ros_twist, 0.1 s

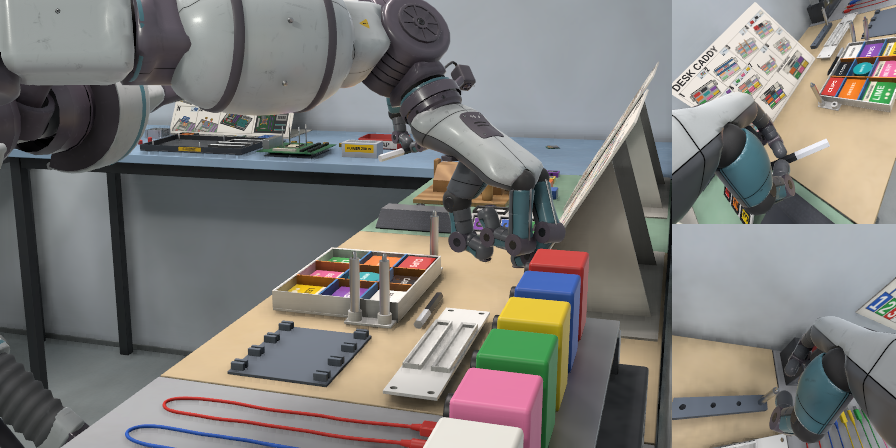R 887 -230 140, 2 -1 -100, 87 -49 3, 13, tips 24 35 133, 26 81 135, 9 55 93. L 630 388 153, -1 1 -100, -82 58 1, 0, tips 24 -45 133, 28 -69 135, 9 -56 80. Base. Camera 1042 -1148 406, -33 91 -23, 94 34 -2

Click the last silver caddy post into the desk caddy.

right_twist: {linear: {x: 0.015, y: -0.050, z: -0.116}, angular: {x: -0.09, y: 0.00, z: -0.08}}
right_gripper: {position: 0.012}
right_thumb: {thumb_x: 0.000, thumb_y: 0.000, thumb_z: 0.000}
right_index: {index_x: 0.000, index_y: 0.000, index_z: 0.000}
right_middle: {middle_x: 0.000, middle_y: 0.000, middle_z: 0.000}
left_twist: {linear: {x: 0.000, y: 0.000, z: 0.000}, angular: {x: 0.00, y: 0.00, z: 0.00}}
left_gripper: {position: 0.000}
left_thumb: {thumb_x: 0.000, thumb_y: 0.000, thumb_z: 0.000}
left_index: {index_x: 0.000, index_y: 0.000, index_z: 0.000}
left_middle: {middle_x: 0.000, middle_y: 0.000, middle_z: 0.000}
cmd_vel: {linear: {x: 0.000, y: 0.000}, angular: {z: 0.00}}
